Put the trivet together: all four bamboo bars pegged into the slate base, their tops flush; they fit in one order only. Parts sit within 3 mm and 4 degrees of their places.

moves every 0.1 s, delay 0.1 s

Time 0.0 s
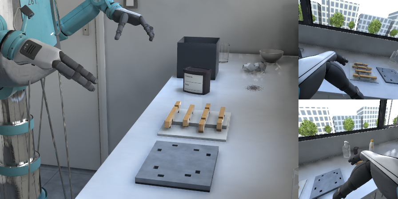C518 R463557473564566539557492418096t515488623i521606624m504606625e351554488 L488556614510563423401501489096t515512623i521394624m504394625e397563654

hold
B503503505
B510511519
B518520537
B525529551
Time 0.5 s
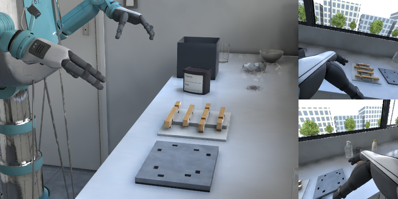C518 R473557481562566543562492422096t515488623i521606624m504606625e360554490 L490556623514564424402502483096t515512623i521394624m504394625e397563657

B528534559
B528534559
B526530553
B520523541
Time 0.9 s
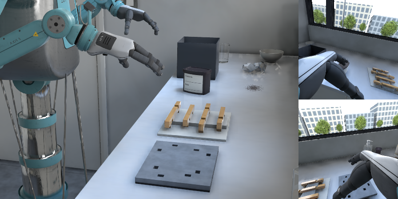C518 R502557510553566553575492434096t515488623i521606624m504606625e390554499 L494556653527563427406501466096t515512623i521394624m504394625e396563670

B512513525
hold
hold
hold
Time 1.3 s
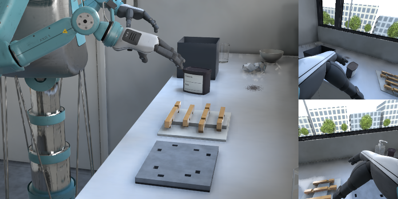C518 R508557518551566555578492437096t515488623i521606624m504606625e397554501 L494556660530563429408501462096t515512623i521394624m504394625e395563673

hold
hold
hold
hold
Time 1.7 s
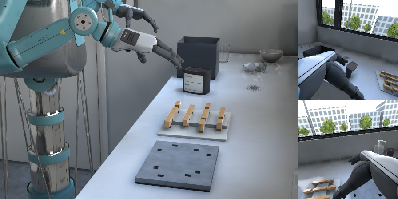C518 R508557517551566555577492437096t515488623i521606624m504606625e396554501 L494556660530563429408501462096t515512623i521394624m504394625e395563673

hold
hold
hold
R501501501
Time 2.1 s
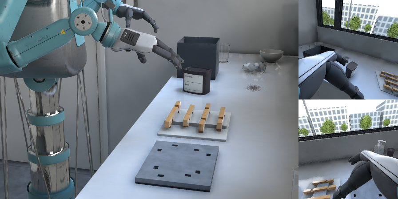C518 R508557518551566555577492437096t515488623i521606624m504606625e396554501 L494556660530563429408501462096t515512623i521394624m504394625e395563673

R505504504501499501500
R512509510501497502500
R519514517501495503500
R524518524501494504500
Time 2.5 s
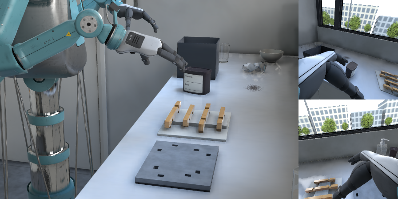C518 R513561522547567558580495440096t515488623i521606624m504606625e403557501 L494556660530563429408501462096t515512623i521394624m504394625e395563673

R528520530500492505500
R532521536498490506500
R533520540496489506500
R533518542494488506500
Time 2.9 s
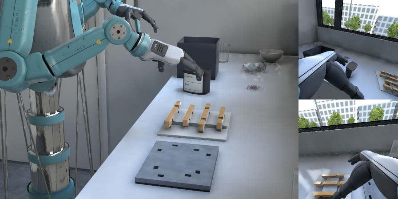C518 R526570537533571562588501452096t515488623i521606624m504606625e421561503 L494556660530563429408501462096t515512623i521394624m504394625e395563673

R531516541491488506500e552502508
R528514537489489505500e550497506
R525512530487490504500e546493504
R522509523487491503500e541491503
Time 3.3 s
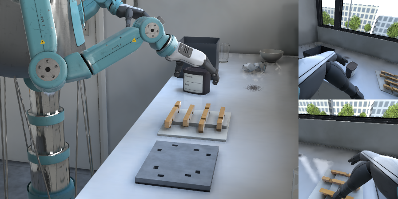C518 R538577552517583554595502467096t515488623i521606624m504606625e443561505 L494556660530563429408501462096t515512623i521394624m504394625e395563673

R519507516488493502500e534490503
R515505510490495502500e526491502
R510502506493497501500e518493502
R505501503496498500500e509496501
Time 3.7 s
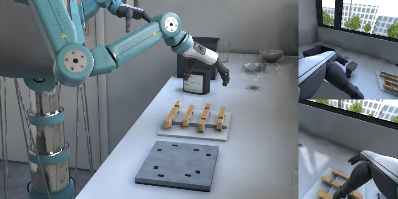C518 R544579557510590541597501475096t515488623i521606624m504606625e455557506 L494556660530563429408501462096t515512623i521394624m504394625e395563673

hold
hold
R500501500500500500500
R500505500t500506501i500494501m500494500
R500510501t500511501i500489501m500488500
